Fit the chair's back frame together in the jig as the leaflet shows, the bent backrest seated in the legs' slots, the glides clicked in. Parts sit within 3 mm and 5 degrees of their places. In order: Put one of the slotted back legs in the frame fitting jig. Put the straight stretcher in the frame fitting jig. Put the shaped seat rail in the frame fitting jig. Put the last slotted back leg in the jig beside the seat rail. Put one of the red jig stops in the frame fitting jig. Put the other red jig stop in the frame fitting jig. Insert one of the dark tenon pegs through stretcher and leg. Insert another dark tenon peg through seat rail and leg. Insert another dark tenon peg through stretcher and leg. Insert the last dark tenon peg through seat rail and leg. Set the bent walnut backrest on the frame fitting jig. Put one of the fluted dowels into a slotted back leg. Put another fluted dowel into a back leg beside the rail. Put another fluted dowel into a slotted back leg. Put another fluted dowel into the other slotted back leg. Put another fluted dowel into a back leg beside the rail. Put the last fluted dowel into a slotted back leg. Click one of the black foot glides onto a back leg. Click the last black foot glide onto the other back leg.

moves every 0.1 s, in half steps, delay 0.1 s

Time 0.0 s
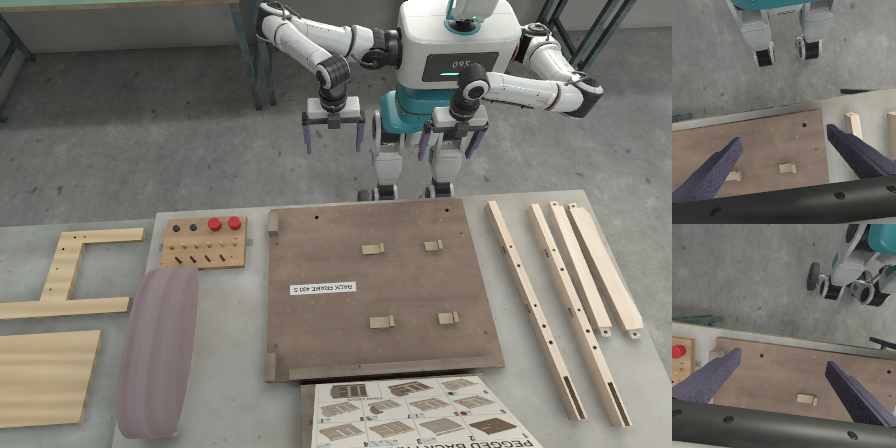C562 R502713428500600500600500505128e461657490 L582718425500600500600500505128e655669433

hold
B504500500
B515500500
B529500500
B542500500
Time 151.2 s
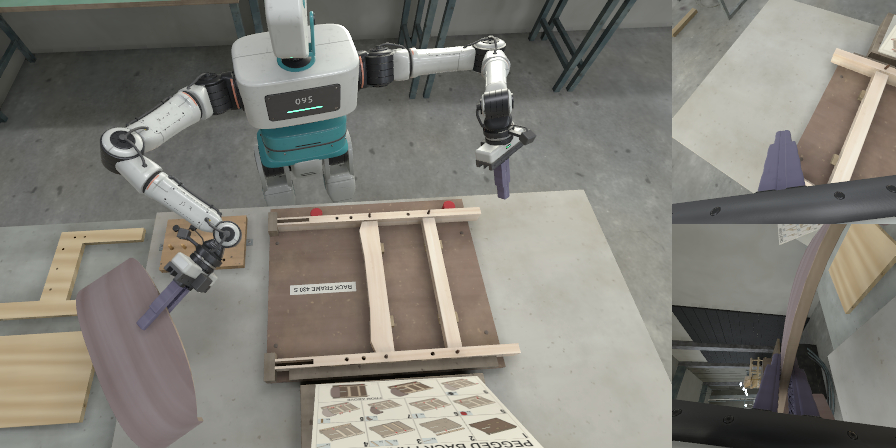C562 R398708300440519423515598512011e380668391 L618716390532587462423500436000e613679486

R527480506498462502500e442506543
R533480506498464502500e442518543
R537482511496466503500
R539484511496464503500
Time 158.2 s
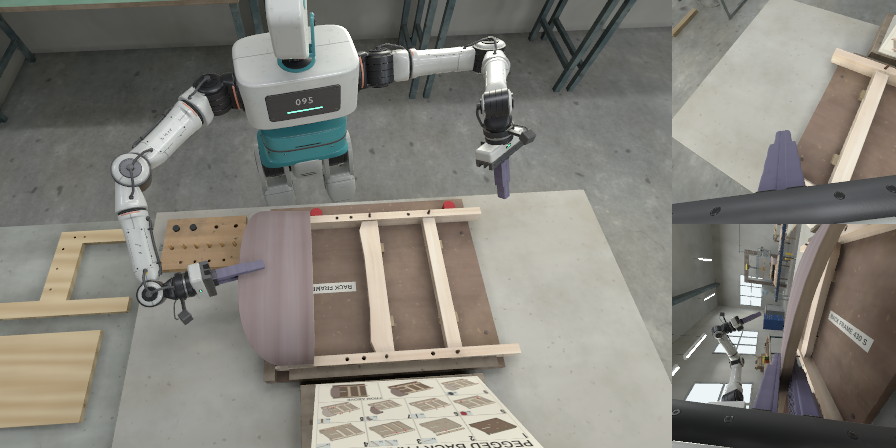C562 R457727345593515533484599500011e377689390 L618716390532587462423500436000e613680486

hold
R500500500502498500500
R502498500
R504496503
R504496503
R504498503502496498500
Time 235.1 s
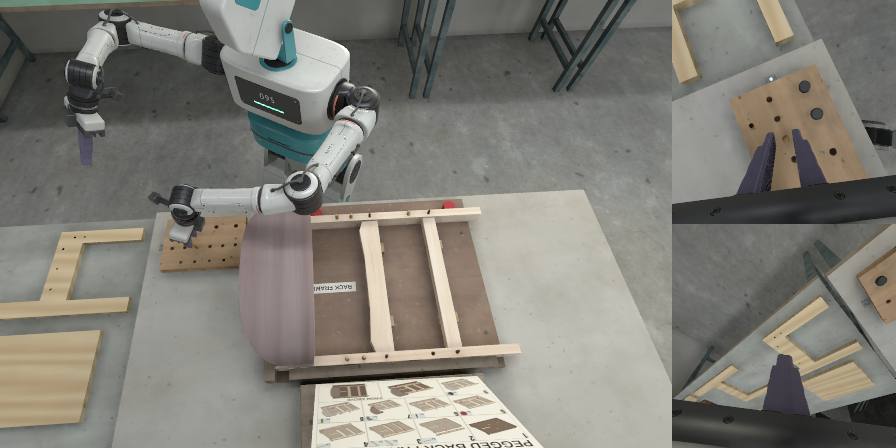C562 R323717420463587466567500426000e340677515 L391762379473596506520500598026e484689375

hold
hold
L500518500
L502536500498502498500
L502538500
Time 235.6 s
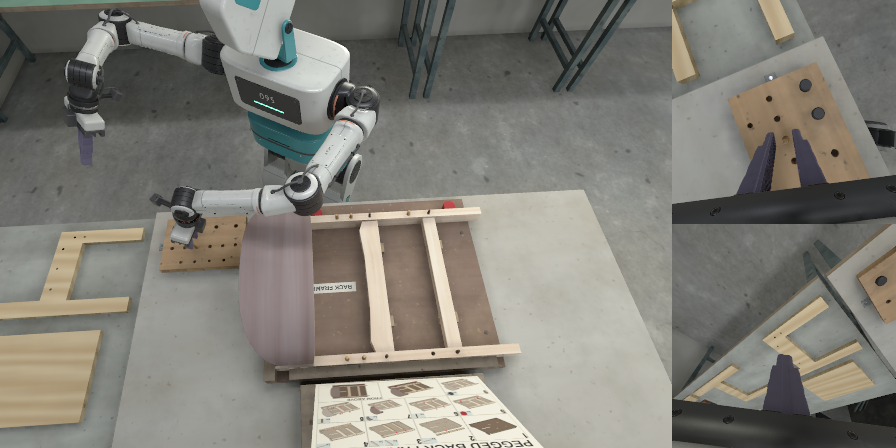C562 R323717420463587466567500426000e340677515 L391766379473596505520500598026e484691375

L500528500
L500516500
hold
hold
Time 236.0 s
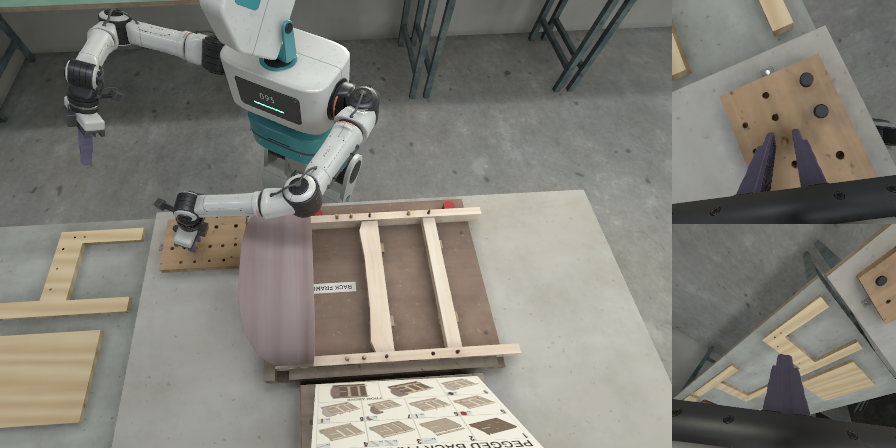C562 R323717420463587466567500426000e340677515 L392770379474596505521500598026e484693376

L500500500500500500474
hold
hold
hold
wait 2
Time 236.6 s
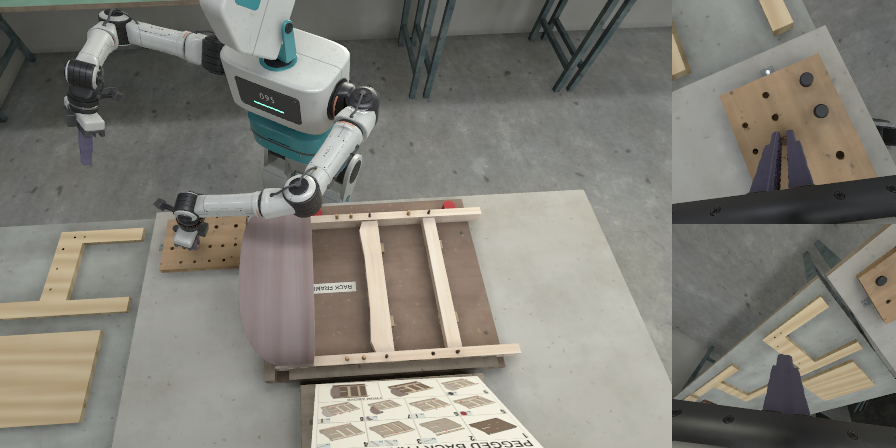C562 R323717420463587466567500426000e340677515 L392770379474596505520500598009e484693376

hold
hold
L500476500
L504450503
L515424512500498500500
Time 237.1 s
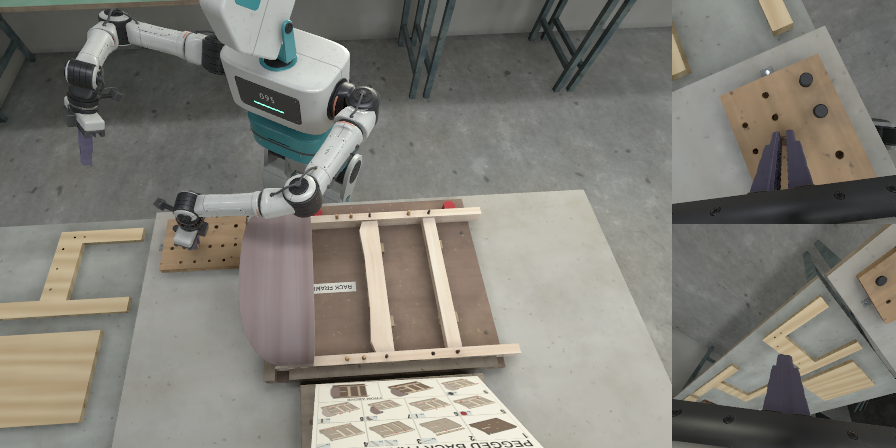C562 R323717420463587466567500426000e340677515 L391768379474596505521500598009e484692376

L527408524500496500500
L539396527502492500500
L553392527502488498500
L568396519502484498500
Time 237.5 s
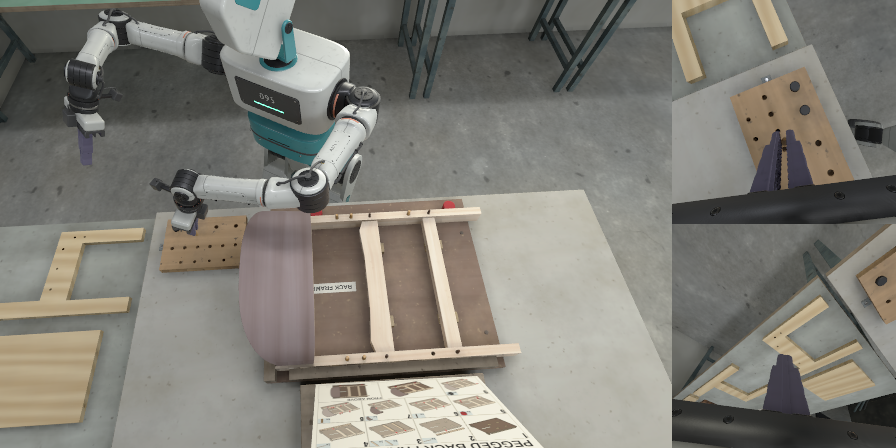C562 R323717420463587466567500426000e340677515 L397748383473596504517501599009e490681373

L582406509500480498500
L595420498502476498500
L606430490502474498500
L614442481502470498500e605464498
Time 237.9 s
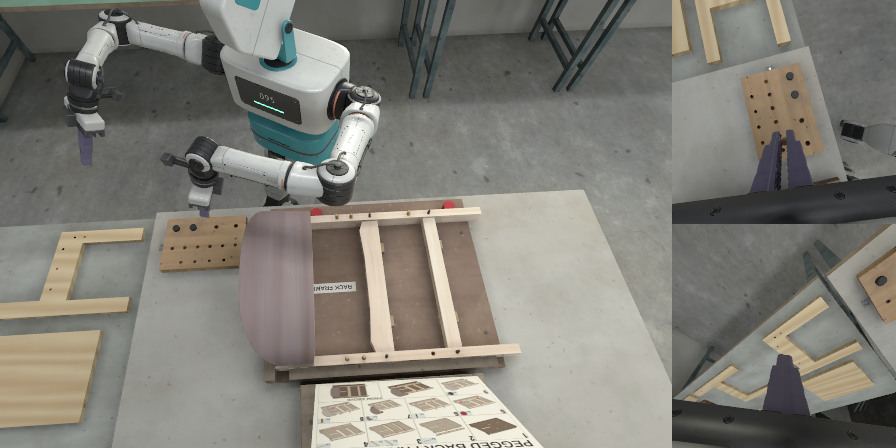C562 R323717420463587466567500426000e340677515 L414728386472596500502501600009e506669369

L616452475500468498500e610470505
L619464469500466498500e612484511
L622472464502466498500
L623480458502466498500
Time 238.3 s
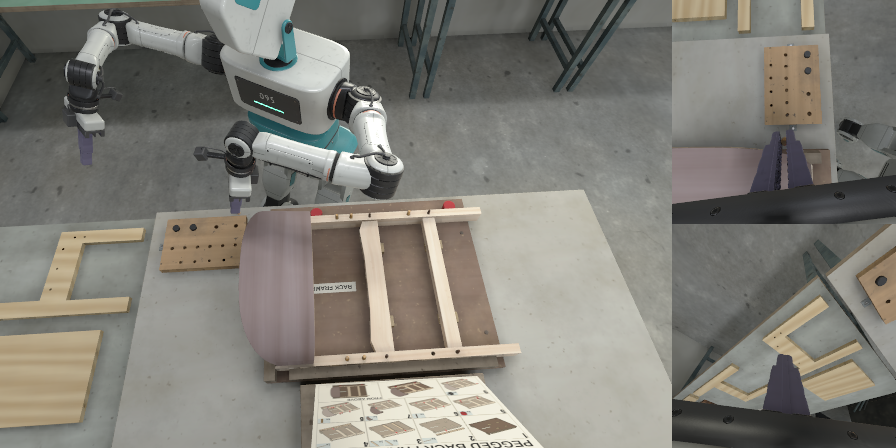C562 R323717420463587466567500426000e340677515 L442716379473596493476501597009e537663371

L621486455502466498500
L621492451500464498500
L622498450501464496500
L622502448501464496500e592528549
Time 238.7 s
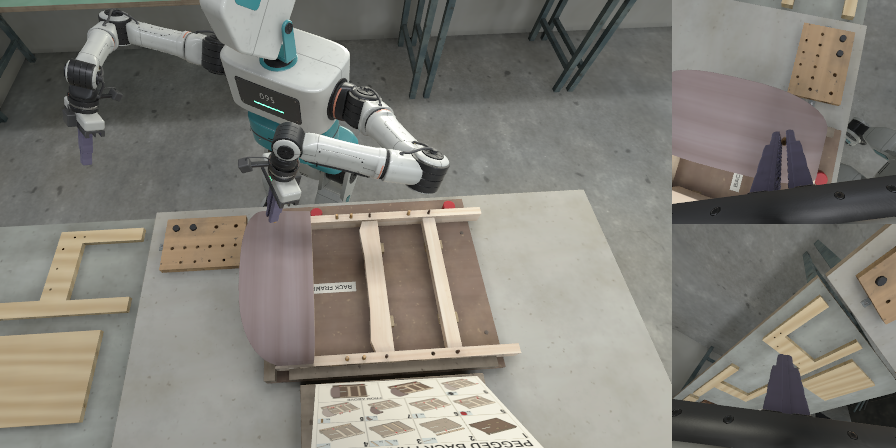C562 R323717420463587466567500426000e340677515 L465713371475596487455500589009e555667376

L620506445500464498500e586532554
L618510443500464498500e576540552
L617514441500464498500e566538553
L615518439500464498500
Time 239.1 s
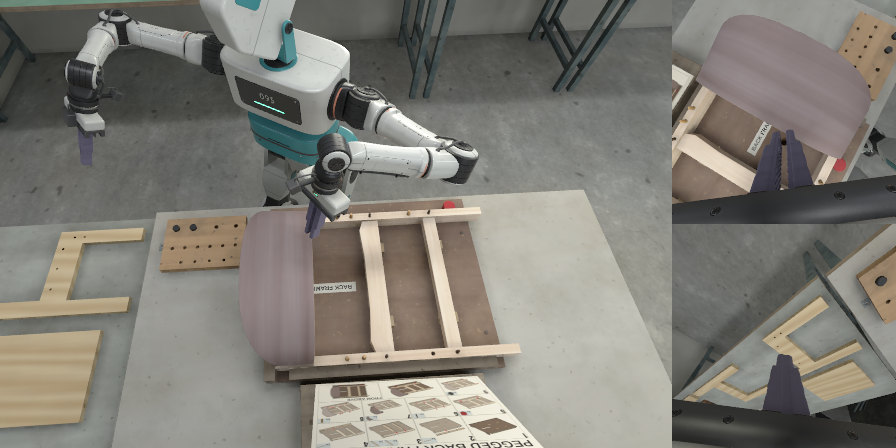C562 R323717420463587466567500426000e340677515 L491714359479596482433500574009e574675387

L615522439500466498500
L613524436500466498500
L612526434500466500500
L608530434498466500500
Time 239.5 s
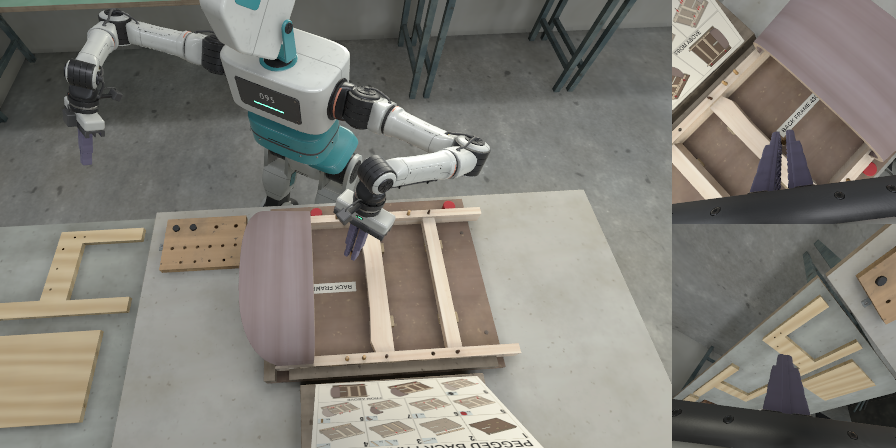C562 R323717420463587466567500426000e340677515 L516718346485596478416499554009e585682398

L606534431498466498500
L604536429498466498500
L600540427498468498500
L595544424498468498500
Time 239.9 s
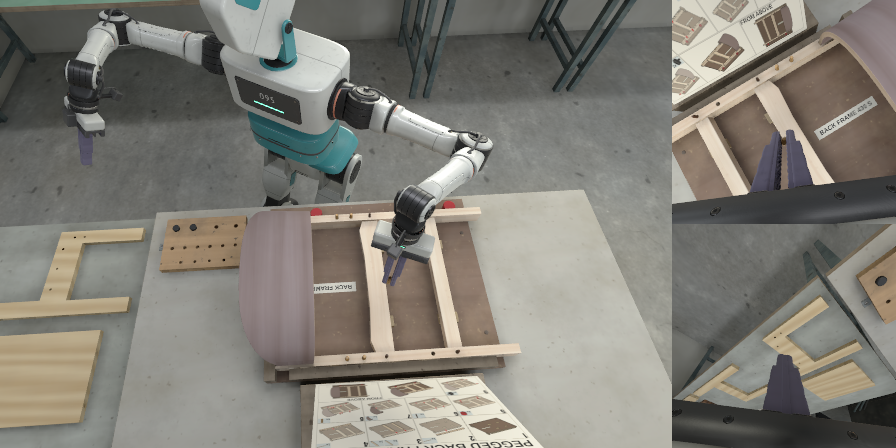C562 R323717420463587466567500426000e340677515 L540725331491596475405499531009e589686404

L589548421498470500500
L582556416498472500500
L572560413498474498500
L552564410498478498500e460490448
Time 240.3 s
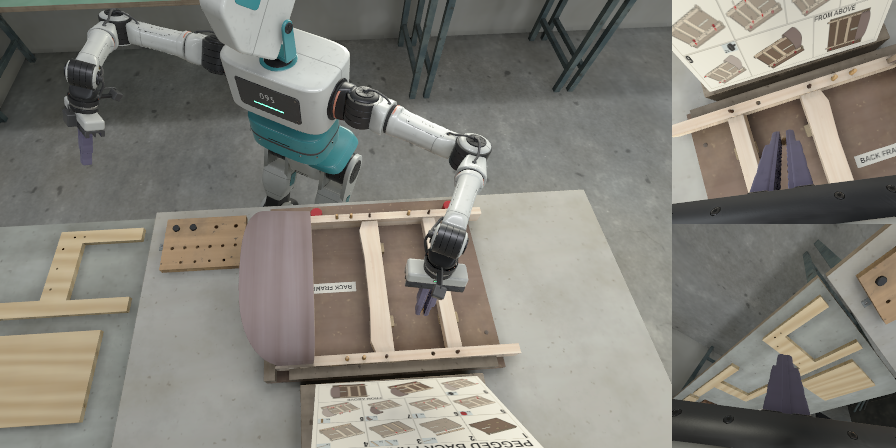C562 R323717420463587466567500426000e340677515 L562738312498596474400499506009e585685398

L533564416498482498500e451490441
L517550434496488497500e456492450
L504534454e469500464
L497516475498498500500
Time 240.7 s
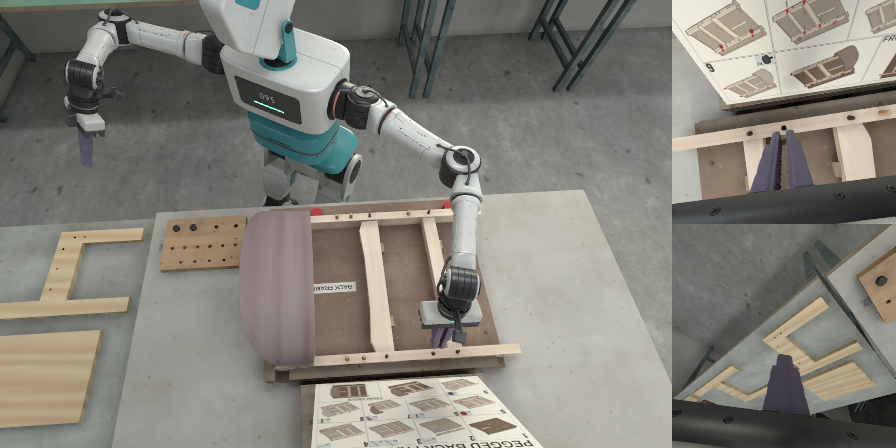C562 R323717420463587466567500426000e340677515 L568749297502597474400500495009e578684390

L497506492
hold
hold
L500512500
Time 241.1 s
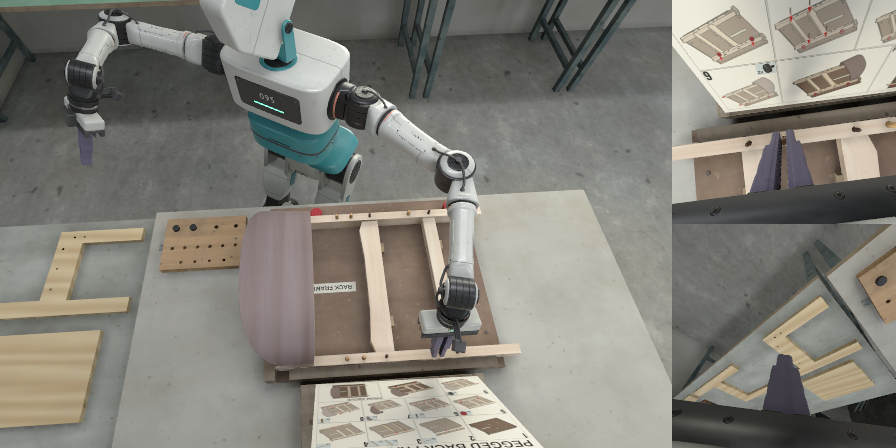C562 R323717420463587466567500426000e340676515 L568751294502596473400500494009e575684387

L500522498498500500500
L500524498
L500518500
L500514502
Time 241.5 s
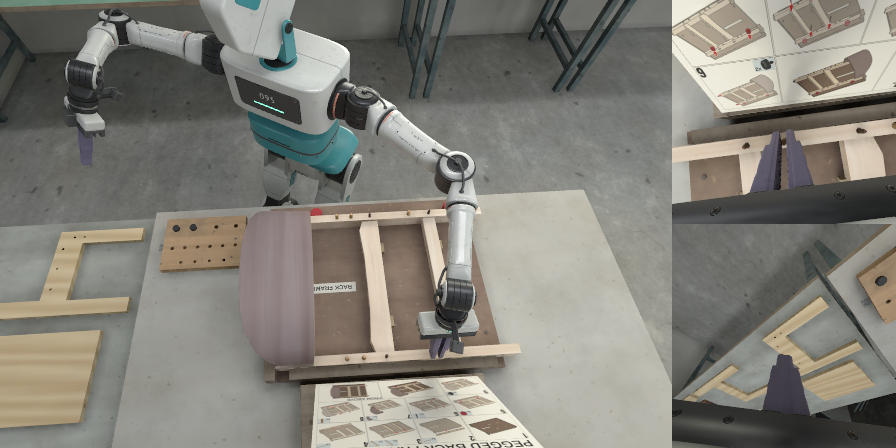C562 R323717420463587466567500426000e340676515 L568755294502596472400500494009e575685387

L502516502
hold
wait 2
L500506500
L500502500500500500516
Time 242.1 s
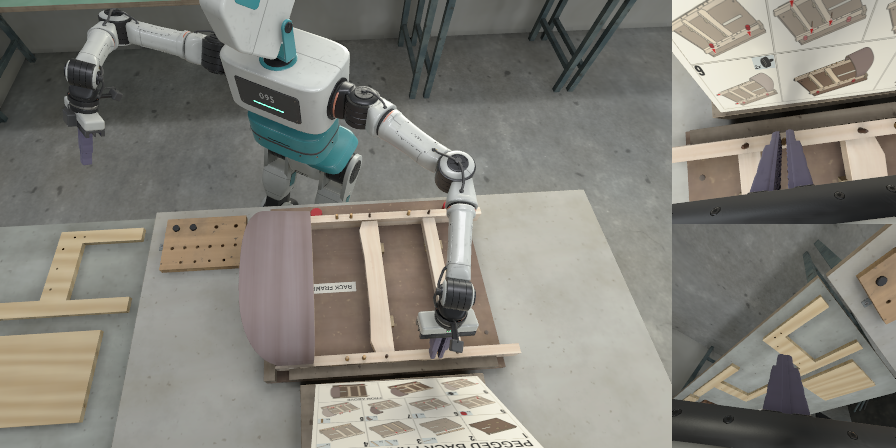C562 R323717420463587466567500426000e340676515 L568756294502596471400500494009e576686388

L498500500
hold
hold
hold
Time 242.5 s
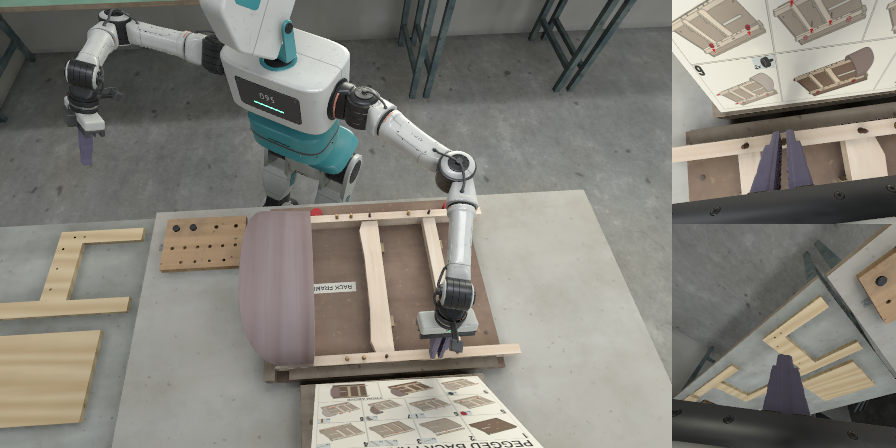C562 R323717420463587466567500426000e340677515 L568756294502596471400500493012e576686388

hold
L500496500
L500480500
L500466498502500500500
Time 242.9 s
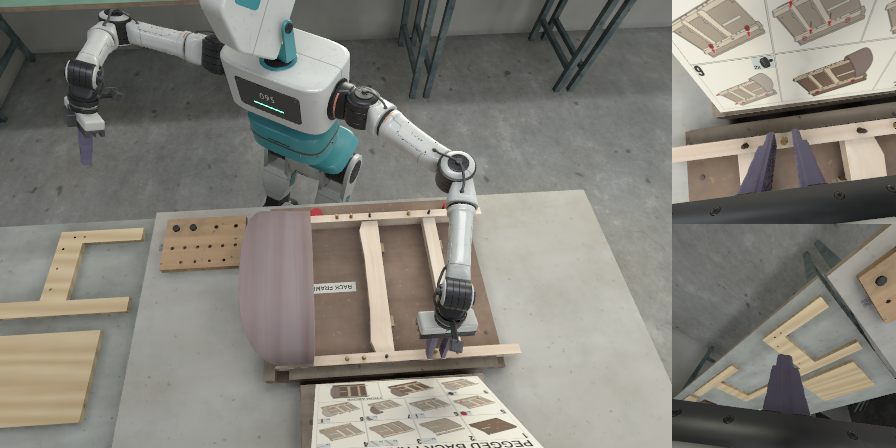C562 R323717420463587466567500426000e340676515 L568755294502596472400500494025e576685388

L503476496512500502500
L501492492520500501500
L499500492518500500500
L499500496514500500500
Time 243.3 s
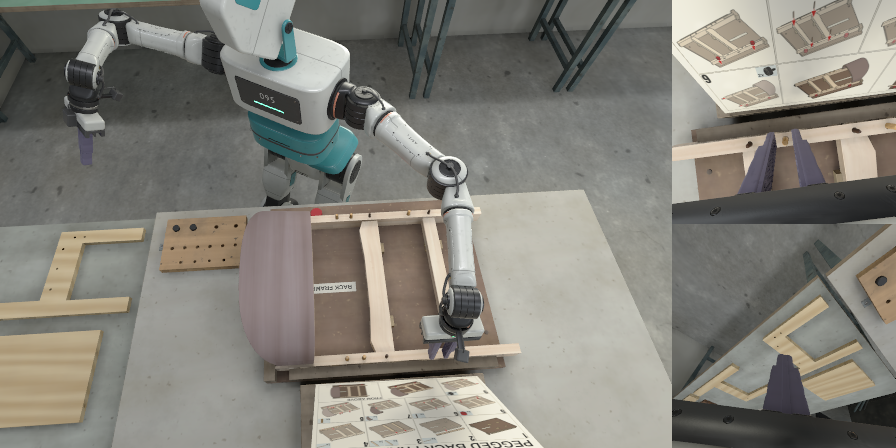C562 R323717420463587466567500426000e340676515 L568751293501598481400500494025e570684382

hold
hold
L502500500500500500500
L500500500500500500476
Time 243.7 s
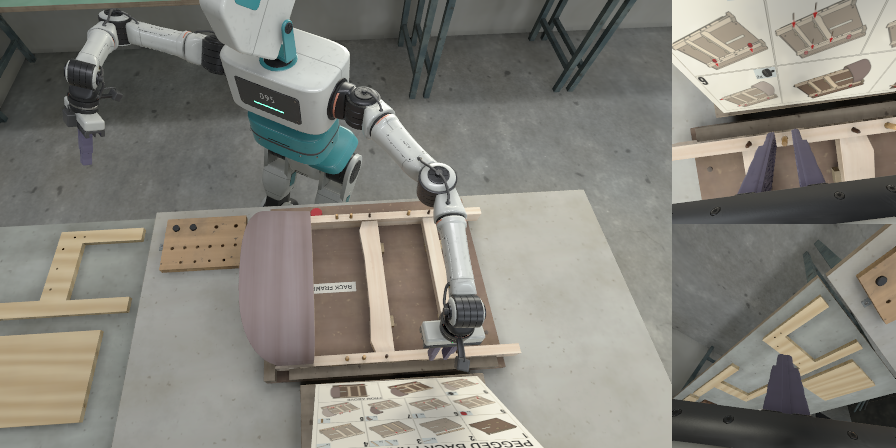C562 R323717420463587466567500426000e340676515 L568751293501599486400500493025e563684377

L500500500
hold
hold
hold
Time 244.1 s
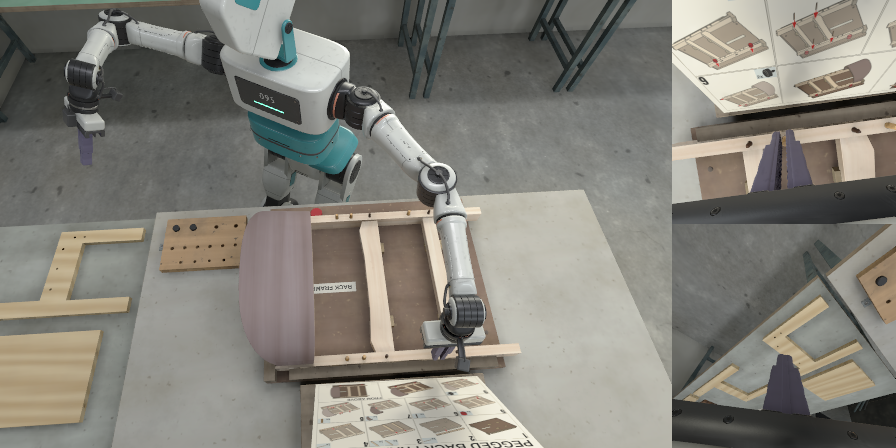C562 R323717420463587466567500426000e340676515 L569751293501599486400500493000e563684377

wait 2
L500508500
L500518500
L500524500
L502528500
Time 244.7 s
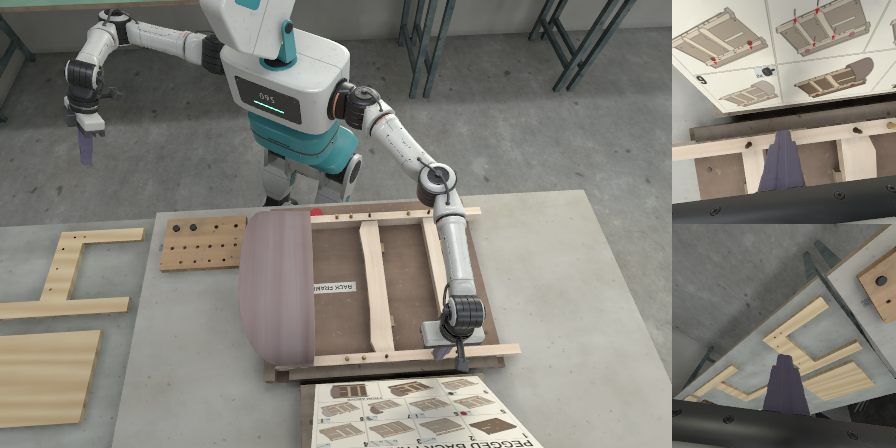C562 R323717420463587466567500426000e340676515 L568753293501599485400500493000e563684377

L504538501
L506542501
L506542501
L506540501
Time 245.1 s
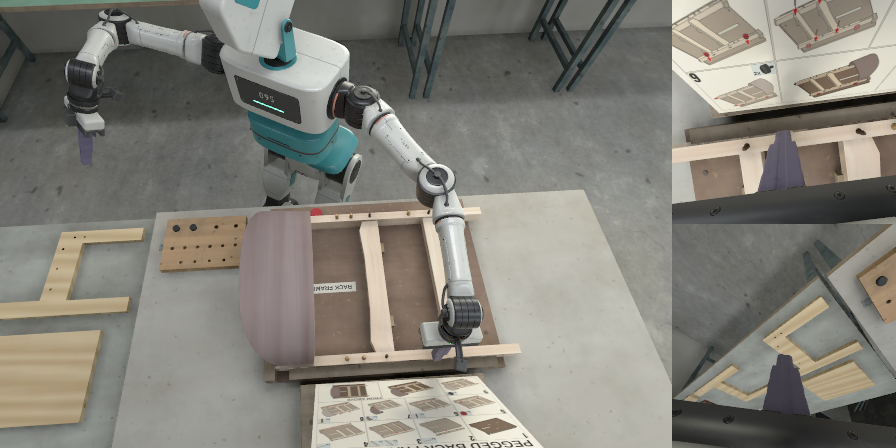C562 R323717420463587466567500426000e340676515 L569756293501599485400500493000e563686377

L506540501
hold
hold
L502516500
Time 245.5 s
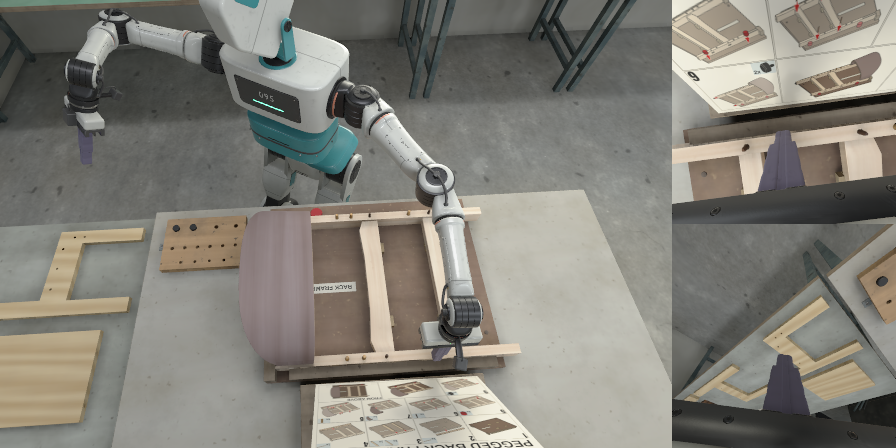C562 R323717421463587466567500426000e340676515 L569756293500599484400499493000e563686377

L498492502500500500500
L485458506498502502500
L468424516496506503500
L442416529494512503500
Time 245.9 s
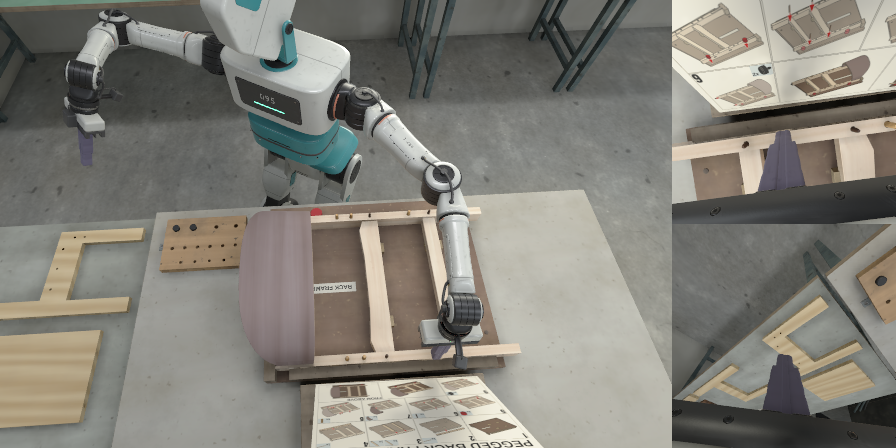C562 R323717420463587466567500426000e340677515 L565748294499599483400498496000e568683381

L422426540494514503538
L407438546493516505500
L401446549493518507500
L396454551493520507500
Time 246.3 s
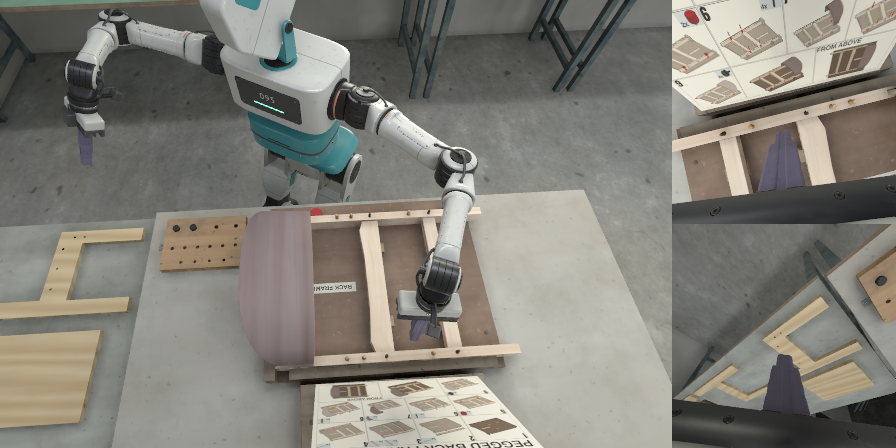C562 R323717420463587466567500426000e340676515 L549735302495597478400496506000e575681387

L394458553493520507500e512492514
L392462554493520507500e505488507
L392466554493520507500
L392470554493520507500
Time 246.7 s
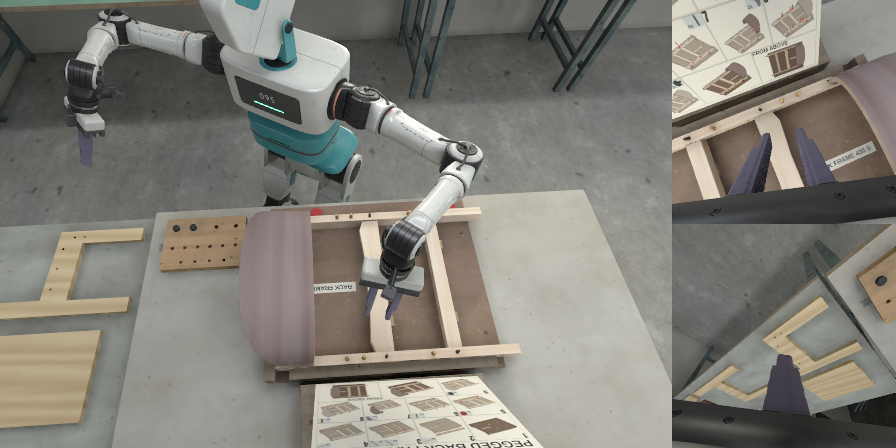C562 R323717420463587466567500426000e340676515 L526725314487595473402493521038e578680391

L390472554493520507500
L390474556493522507500
L390476556493522507500
L390478556493520507500e473478478
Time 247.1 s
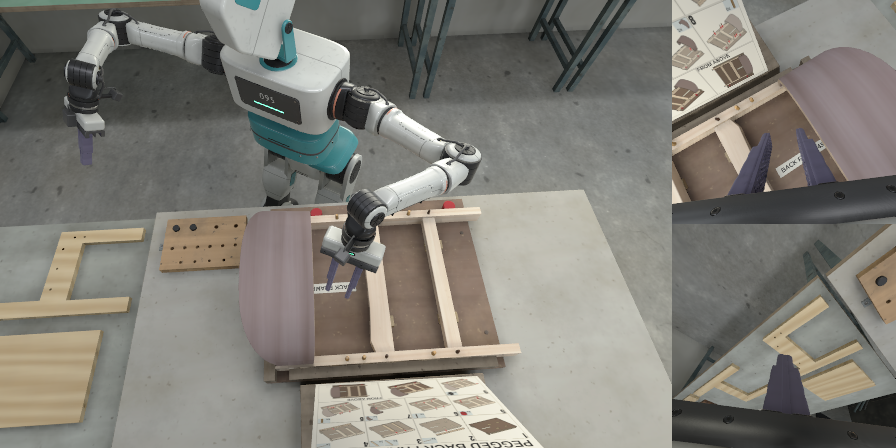C562 R323717420463587466567500426000e340677515 L502719326479593469407491537038e576678389

L390482556493520507500e467476475
L390484556493520507500e461478473
L390486556491522507500e454480470
L390488556491522507500e448478469
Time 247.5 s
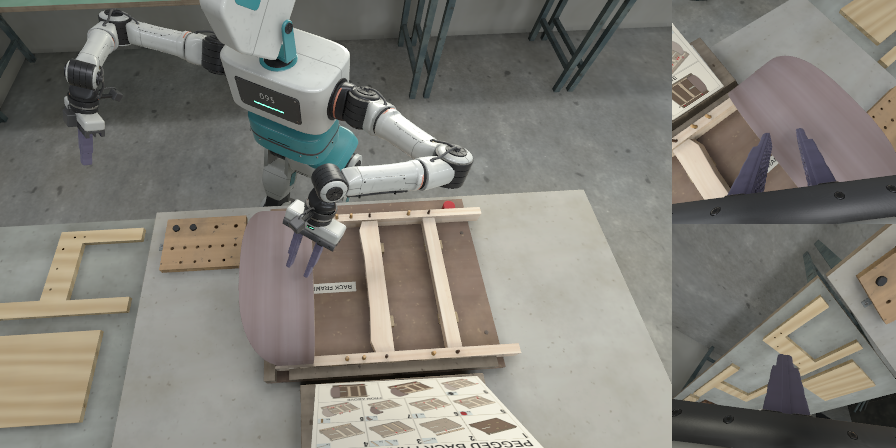C562 R323717420463587466567500426000e340677515 L478715339470590468414489551038e569673383

L390492556491520507500e442478468
L390494556491520507500e435476469
L390496556491522507500e431478471
L389500558493522507500e425480474
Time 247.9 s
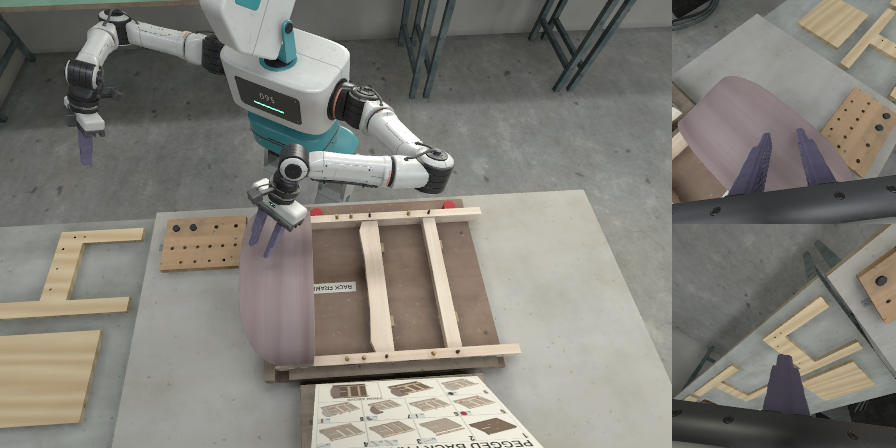C562 R323717420463587466567500426000e340676515 L450713353460585467425490566038e552667375

L389504558493520507500
L390508556491520507500
L390510556491520507500
L391516558491520507500e409494488
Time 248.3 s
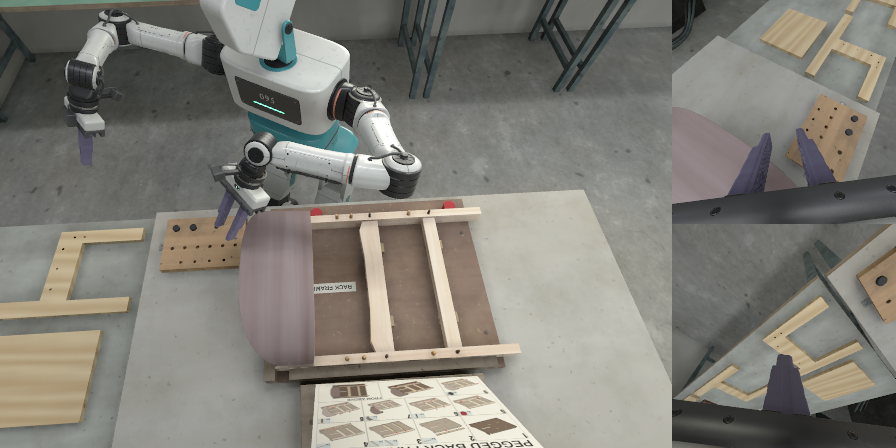C562 R323717420463587466567500426000e340677515 L429715364452582468435492576038e537664371

L392522556491522507500e408498494
L394528555491522507500e407508498
L396536553491520507500e407516502
L400544553491518507500e408524506
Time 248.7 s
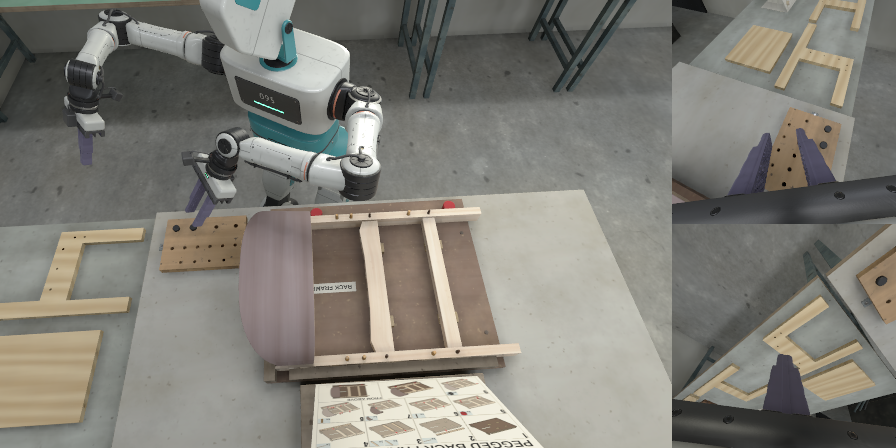C562 R323717420463587466567500426000e340677515 L405720377444578471448494585038e516664369

L402552552493518507500e412532511
L409566546493516507500e415542515
L418578540493516507500e425550516
L431590533493514505500
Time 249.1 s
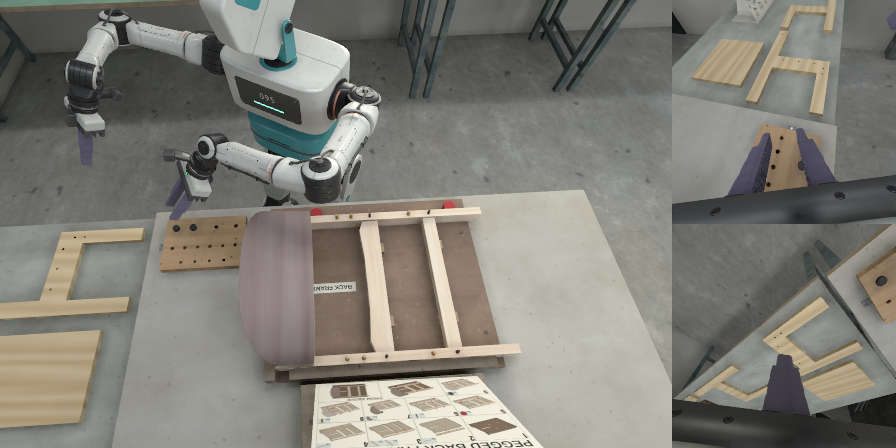C562 R323717420463587466567500426000e340677515 L384733388437574475460497592038e496670372

L444600527494510503500
L459604519496508503500
Re500500502 L472600512497506504500e472566512
L485578504
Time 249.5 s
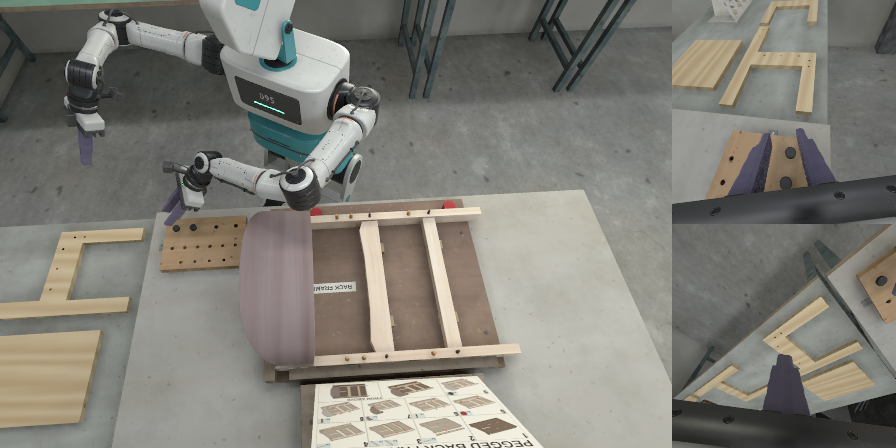C562 R323717420463587466567500426000e340677515 L373754395434571478467499595038e483685376

L494550501
L498526500
hold
hold
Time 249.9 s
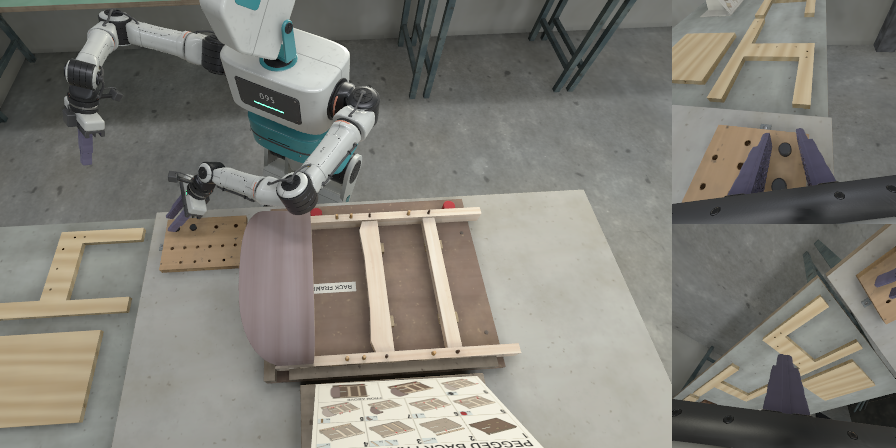C562 R323717420463587466567500426000e340677515 L371764395433571478468500595038e480693378

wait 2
L501514496498502500500
L503528496
L502530498
L500522498
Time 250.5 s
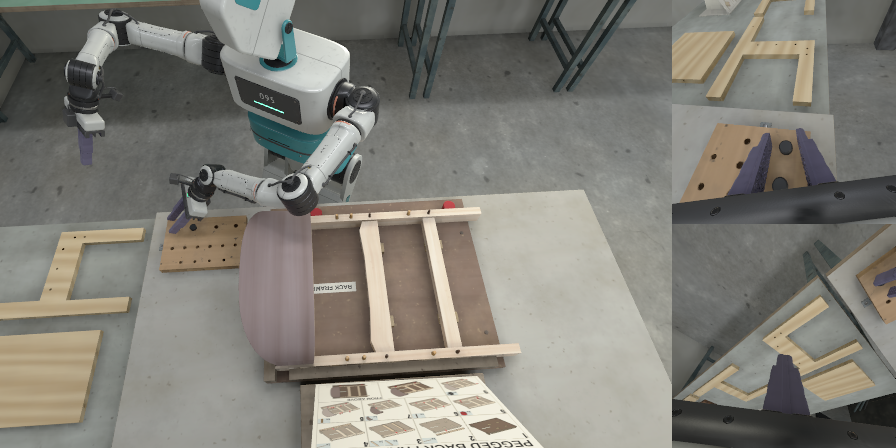C562 R323717420463587466567500426000e340677515 L371767395433571478469500595038e480695378

L500512500
hold
hold
L500500500500500500462
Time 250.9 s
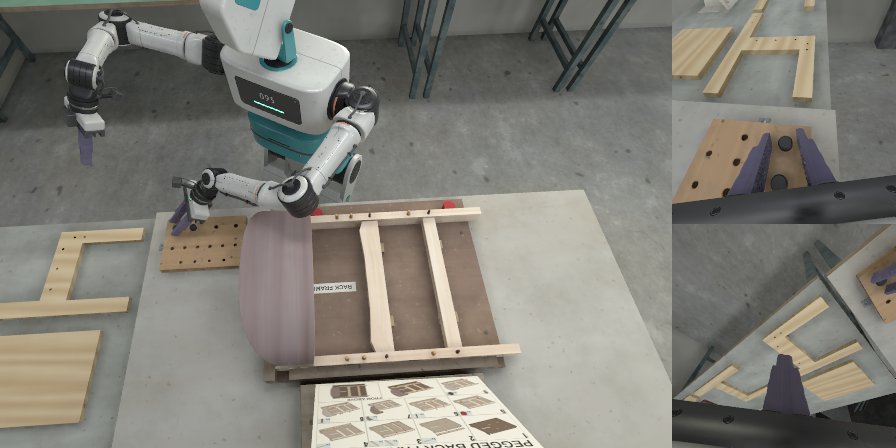C562 R323717420463587466567500426000e340677515 L371770395433571478469501595038e480697378

hold
hold
hold
hold
hold
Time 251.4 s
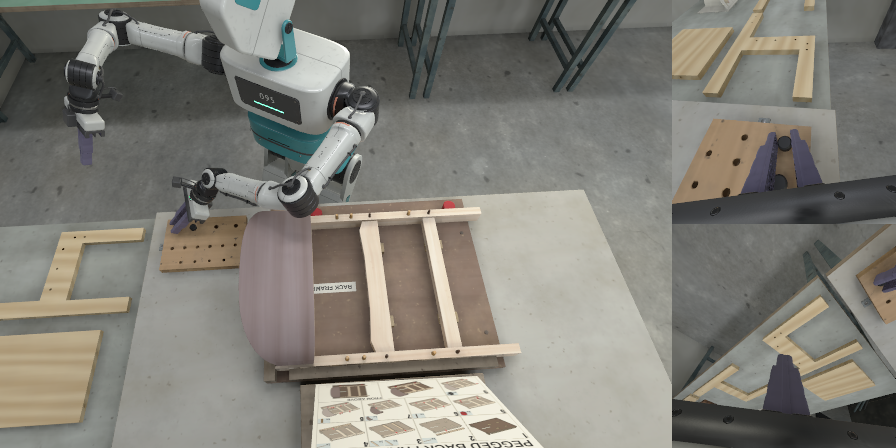C562 R323717420463587466567500426000e340677515 L371770395433571478469501595020e480697378

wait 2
L500480500e503480496
L500456498e503466494
L503434496502498500500e505452493
L507420495504496501500
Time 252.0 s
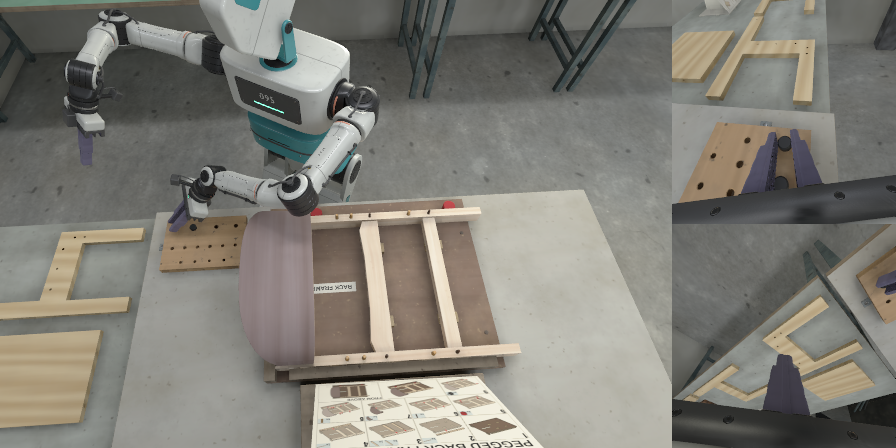C562 R323717420463587466567500426000e340677515 L371765394433570478469500595020e481693378

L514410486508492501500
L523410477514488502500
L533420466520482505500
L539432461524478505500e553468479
